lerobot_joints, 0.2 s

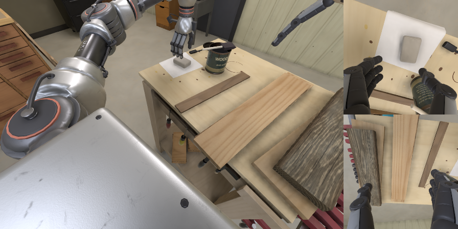R joints 130 4 -102 76 128 -92 -20, 577 14 296, 4 0 -100, 4 100 0, 126, tips 0 -75 145, 23 74 147, 0 74 147, -23 74 147. L joints 94 50 -83 58 -93 100 9, 651 451 106, 1 -1 -100, 100 3 1, 81, tips 0 50 145, 23 -49 147, 0 -49 147, -23 -48 147. Torso joints 598. Base. Camera 105 49 460, 45 40 -80, 66 -75 0
{"right_j1.pos": 129.6, "right_j2.pos": 4.2, "right_j3.pos": -101.9, "right_j4.pos": 75.5, "right_j5.pos": 127.9, "right_j6.pos": -91.8, "right_j7.pos": -19.6, "right_grip.pos": 100, "right_thumb_x.pos": 0.0, "right_thumb_y.pos": -75.3, "right_thumb_z.pos": 145.1, "right_index_x.pos": 23.0, "right_index_y.pos": 73.6, "right_index_z.pos": 146.7, "right_middle_x.pos": 0.0, "right_middle_y.pos": 73.6, "right_middle_z.pos": 146.7, "right_ring_x.pos": -23.0, "right_ring_y.pos": 73.6, "right_ring_z.pos": 146.7, "left_j1.pos": 94.3, "left_j2.pos": 50.3, "left_j3.pos": -82.5, "left_j4.pos": 57.9, "left_j5.pos": -93.2, "left_j6.pos": 100.0, "left_j7.pos": 9.1, "left_grip.pos": 64, "left_thumb_x.pos": 0.0, "left_thumb_y.pos": 50.1, "left_thumb_z.pos": 144.7, "left_index_x.pos": 23.0, "left_index_y.pos": -48.7, "left_index_z.pos": 146.7, "left_middle_x.pos": 0.0, "left_middle_y.pos": -48.5, "left_middle_z.pos": 146.6, "left_ring_x.pos": -23.0, "left_ring_y.pos": -48.4, "left_ring_z.pos": 146.7, "t1.pos": 598.2, "forward.pos": 0.0, "left.pos": 0.0, "turn_left.pos": 0.0}

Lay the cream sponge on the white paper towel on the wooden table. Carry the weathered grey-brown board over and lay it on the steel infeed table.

{"right_j1.pos": 127.8, "right_j2.pos": 8.3, "right_j3.pos": -104.8, "right_j4.pos": 78.3, "right_j5.pos": 124.6, "right_j6.pos": -88.8, "right_j7.pos": -21.3, "right_grip.pos": 100, "right_thumb_x.pos": 0.0, "right_thumb_y.pos": -75.3, "right_thumb_z.pos": 145.1, "right_index_x.pos": 23.0, "right_index_y.pos": 73.6, "right_index_z.pos": 146.8, "right_middle_x.pos": 0.0, "right_middle_y.pos": 73.6, "right_middle_z.pos": 146.8, "right_ring_x.pos": -23.0, "right_ring_y.pos": 73.6, "right_ring_z.pos": 146.8, "left_j1.pos": 94.2, "left_j2.pos": 53.9, "left_j3.pos": -81.1, "left_j4.pos": 70.9, "left_j5.pos": -90.7, "left_j6.pos": 101.2, "left_j7.pos": 24.8, "left_grip.pos": 64, "left_thumb_x.pos": 0.0, "left_thumb_y.pos": 50.8, "left_thumb_z.pos": 144.7, "left_index_x.pos": 23.0, "left_index_y.pos": -49.2, "left_index_z.pos": 146.8, "left_middle_x.pos": 0.0, "left_middle_y.pos": -49.2, "left_middle_z.pos": 146.8, "left_ring_x.pos": -23.0, "left_ring_y.pos": -48.8, "left_ring_z.pos": 146.7, "t1.pos": 598.9, "forward.pos": -0.1, "left.pos": -0.1, "turn_left.pos": 0.0}
